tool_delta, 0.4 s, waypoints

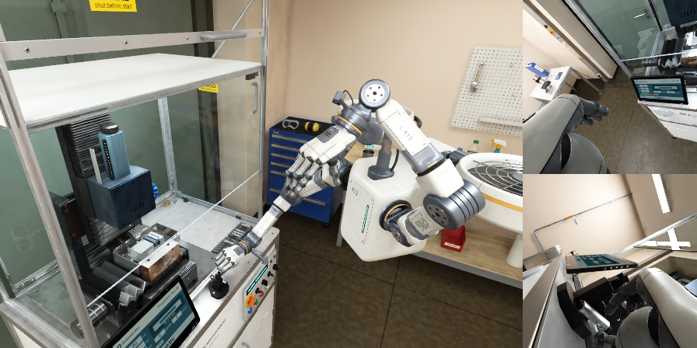R -153 919 915, -70 56 -44, -9 -69 -72, 12, tips 15 27 124, 15 66 125, 6 44 74, -10 40 66, -21 39 60. L 124 337 615, 0 100 0, 96 0 28, 96, tips 15 12 123, 21 -106 124, 4 -106 125, -13 -107 122, -28 -104 102. Camera 938, 1 45 89, 100 -2 0

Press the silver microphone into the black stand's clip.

R500500504499501499499t500500500i500500500m500500500l501500500 L500500500
